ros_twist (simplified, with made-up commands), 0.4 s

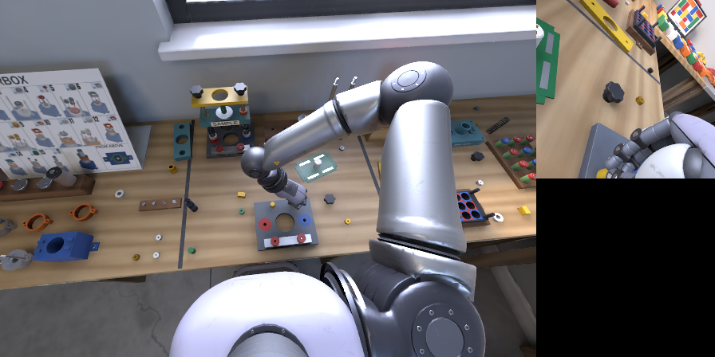R 325 -100 43, 0 0 -100, -41 -91 0, 0, tips 12 36 103, 19 43 104, 5 44 101, -8 33 54. Base. Head -6 63. Camera 111 -7 615, 45 -5 -89, -10 -99 0

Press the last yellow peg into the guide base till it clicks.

twist: {linear: {x: -0.001, y: 0.001, z: 0.024}, angular: {x: 0.00, y: 0.00, z: 0.00}}
gripper: {position: 0.000}
thumb: {thumb_x: 0.000, thumb_y: 0.011, thumb_z: -0.008}
index: {index_x: -0.001, index_y: -0.005, index_z: -0.002}
middle: {middle_x: -0.001, middle_y: -0.006, middle_z: -0.004}
ring: {ring_x: 0.000, ring_y: 0.000, ring_z: -0.006}
cmd_vel: {linear: {x: 0.001, y: 0.000}, angular: {z: 0.001}}
head: {pan: 0.00, tilt: 0.00}
